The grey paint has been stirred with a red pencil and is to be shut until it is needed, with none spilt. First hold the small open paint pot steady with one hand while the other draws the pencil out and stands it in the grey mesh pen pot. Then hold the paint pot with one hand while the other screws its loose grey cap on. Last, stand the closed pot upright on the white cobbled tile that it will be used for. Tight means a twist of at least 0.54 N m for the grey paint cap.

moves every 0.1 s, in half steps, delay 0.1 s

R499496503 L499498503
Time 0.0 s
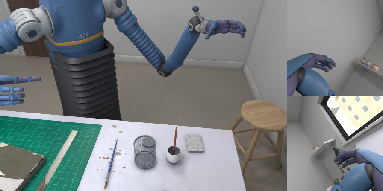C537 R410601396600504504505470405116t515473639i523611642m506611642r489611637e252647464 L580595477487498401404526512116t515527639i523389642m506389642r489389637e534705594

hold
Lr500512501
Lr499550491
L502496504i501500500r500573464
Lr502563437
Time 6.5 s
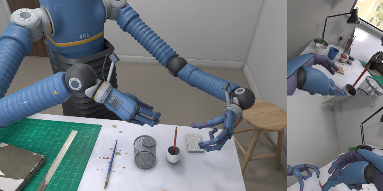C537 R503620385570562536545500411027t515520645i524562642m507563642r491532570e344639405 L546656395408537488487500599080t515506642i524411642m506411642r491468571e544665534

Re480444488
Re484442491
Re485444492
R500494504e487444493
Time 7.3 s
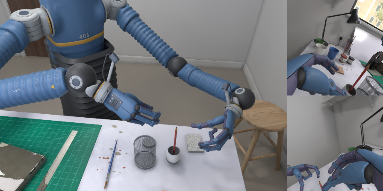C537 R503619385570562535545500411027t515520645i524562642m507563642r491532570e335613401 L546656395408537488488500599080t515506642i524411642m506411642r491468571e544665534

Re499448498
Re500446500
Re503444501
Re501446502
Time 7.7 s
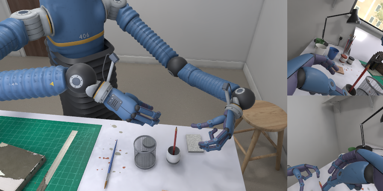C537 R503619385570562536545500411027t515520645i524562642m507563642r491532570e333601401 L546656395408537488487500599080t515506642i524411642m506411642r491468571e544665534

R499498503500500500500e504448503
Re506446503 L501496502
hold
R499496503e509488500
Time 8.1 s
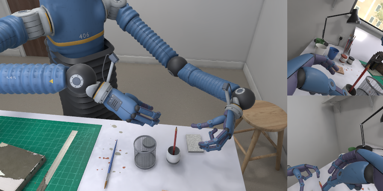C537 R503619385570561536545500411027t515520645i524562642m507563642r491532570e332588402 L546656395408537488487500599080t515506642i524411642m506411642r491469571e544665534

Re511494499
hold
hold
hold
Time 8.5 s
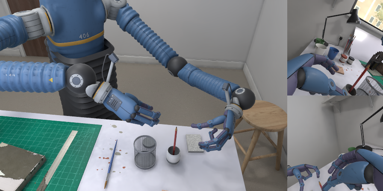C537 R503619385570562536545500411027t515520645i524562642m507563642r491532570e332586402 L546656395408537488487500599080t515506642i524411642m506411642r491468571e544665534

R503504505501502497500t500502499i500499500m500498500 L496502502
R507514505502504495500t500504500i500498500m500498499 L493510499
R512530505503508489500t500501500i500499500m500499500 L485520497
R516540505506510486500 L479530495
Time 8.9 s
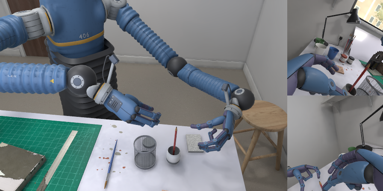C537 R504621385573559535543499410023t515523644i524561642m507561641r491532570e332590402 L545658394408537488487500599080t515506642i524411642m506411642r491468571e543666534

R520556507507514480500m500500501 L471544493
R524562510508518477500 L466550491
R525570509507518476500e519626501 L461552491500502500500
R525566509507518476500 L461546491
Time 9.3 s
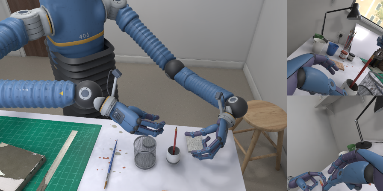C537 R508632386582548530535499406024t515522645i524561642m507561642r491532570e334605401 L539667392408537489488500599080t515506642i524411642m506411642r491468571e540671534

R526558511506516478500 L460536494
R528552510506514481500 L461530499
R533534510506510486500 L464516501
R533520510504506491500e536552508 L467510502
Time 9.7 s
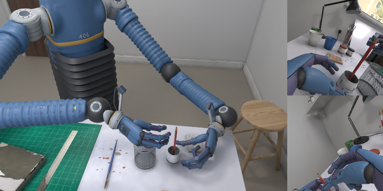C537 R515646387592532522523500403024t515522645i524561642m507561642r491532570e340634404 L530676390408537489488500599080t515506642i524411642m506411642r491468571e535677534

R533504510e538526502 L467504502
R530500509499502498500e537516501 L470502503
R524496507 L479500502
R514496506 L488500502
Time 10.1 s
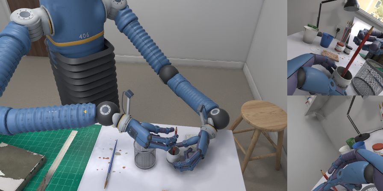C537 R521647388593529520521500402024t515522645i524561642m507561642r491532570e345637404 L524678390408537489488500599080t515506642i524411642m506411642r491468571e533679535

R506496503
L496498502
L499496503
hold
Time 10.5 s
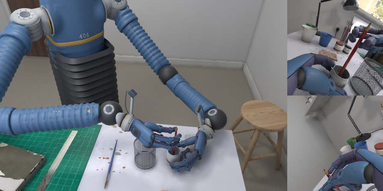C537 R523647389594529520521500402024t515522645i524561642m507561642r491532570e346637404 L522678390408537489488500599080t515506642i524411642m506411642r491468571e532680535

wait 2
Rt500503500i500497501m500496500 Lt500497500i500503500m500503500
Rt500504500i500496501m500494500 Lt500496501i500505500m500505500
Rt500504500i500495500 Lt500495501i500505500
Rt500504500i500494500m500494500 Lt500495501i500505500m500505500
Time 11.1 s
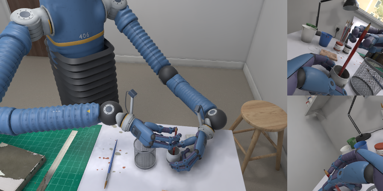C537 R523647389594529520521500402020t515524645i524559643m507558642r491532570e347637404 L522678390408537489488500599074t515503642i524413642m506413642r491468571e532680535

Rt500504500i500494500m500494500 Lt500495501i500505500m500505500
Ri500494500m500494500 Lt500495501i500505500m500505500
Rt500503499i500494499m500494499 Lt500495501i500505500m500505500
Rt500503499i500494499m500494499 Li500505500m500505500
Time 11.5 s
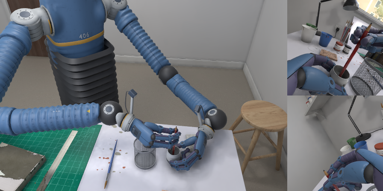C537 R523647389594529520521500402007t515528645i524551643m507550643r491532570e347637404 L522678390408537489488500599062t515497643i524420642m506420642r491468571e532680535

Rt500501500i500499499m500498499 Lt500496500i500505500m500505500
Rt500505500i499498499m499497498r500500499 Lt500501500i500505500m500499500
Rt500509500i498497498m499496497r500500496 Li500505500
Rt501511500i499496498m499495497 Lt500498500i500501499m500502499
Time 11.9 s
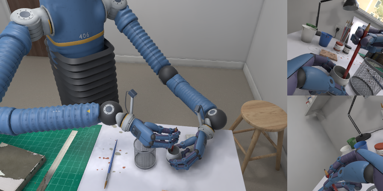C537 R523647389594529520521500402006t515528644i524549642m507549643r491531570e347637404 L522678390408537489488500599056t515495643i524425642m506422642r491468571e532680535

Rt501511499i499495498m500494497r500501496 Lt500492501i500502499m500505499r500500498
Rr500501496 Lt500488502i499504499m500507499r500500496
Rm500493497 Lt500488502
Rt501509500r500501497 Lr500500496
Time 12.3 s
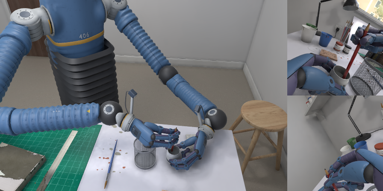C537 R523647389594529520521500402003t515531644i524549642m507549642r491532565e347637404 L522678390408537489488500599055t515494644i524426642m506423642r491468569e532680535

Rr500501497 Lt500490501r500499496
Li500506499m500507498
Rr500501497 Lr500499497
Lr500499497
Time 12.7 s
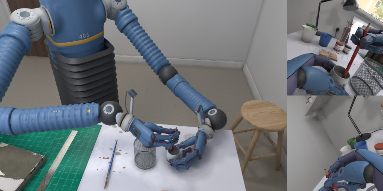C537 R523647389594529520521500402003t515530644i524548642m507549643r491534561e347637404 L522678390408537489488500599053t515492644i524426642m506422642r491468564e532680535

Rr500501498 L499496503
Rr500502498 L498496505i499506499r500499497
hold
R502496504 L498496505r500499497
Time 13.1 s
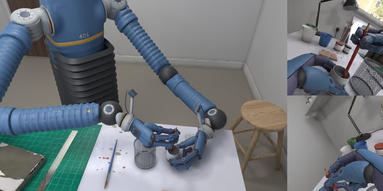C537 R523647389594529520521500402003t515530644i524548642m507549643r491535558e346637404 L522678391408537489488500599053t515492644i524426642m506423642r491467561e532681535

hold
Lr499498499
hold
hold
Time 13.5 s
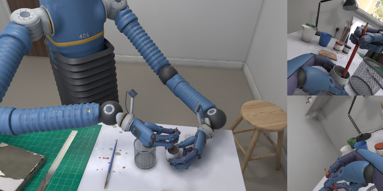C537 R523647389594529520521500402003t515530644i524548642m507549643r491536557e347638404 L522678391408537489488500599053t515492644i524426642m506423642r491465558e532681536

R499488503
R499478503
R499462503
R499448503e506466490
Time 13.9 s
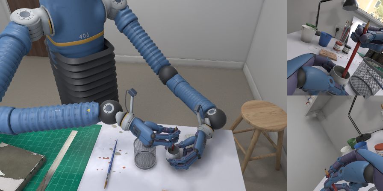C537 R523646389594529520521500402003t515530644i524548642m507549643r491536557e347637404 L522678391408537489488500599053t515492644i524426642m506423642r490464558e532681536

R499434503499500503500
R499424503
R494422501500500504500e501444490
R484428500498500505500e495440491
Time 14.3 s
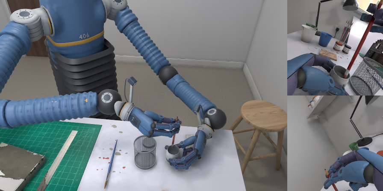C537 R523631389593530520521500402003t515530644i524548642m507548643r491536557e346625401 L522678391408537489488500599053t515492644i524426642m506423642r490464558e533681536

R468438495497500511500e476436493
R450454491497500515500e461438496 L499498503
R437462489496500518500e448440501
R434472488496500518500e446444504
